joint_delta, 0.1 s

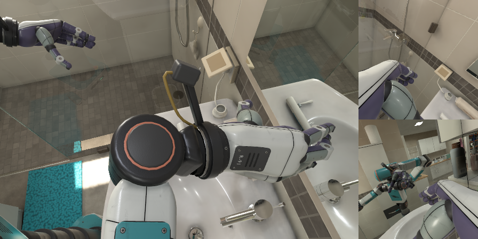R joints 16 124 9 122 -122 77 -34, 479 -458 1343, 85 -12 -52, -2 -98 19, 93, tips 15 -10 122, 21 103 119, 4 105 123, -13 105 119, -28 101 98. L joints 67 38 -31 124 64 -84 102, 506 42 1212, 10 -84 -53, -97 -21 16, 93, tips 15 10 122, 21 -103 119, 4 -102 123, -13 -104 120, -28 -101 99. Torso joints 394. Camera 263 -408 1633, 41 25 -88, 51 -86 -1

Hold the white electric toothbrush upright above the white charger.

R501499499500500500499500 L500500500500500500500479t500500500i495500500m501558477r501558485l504543503
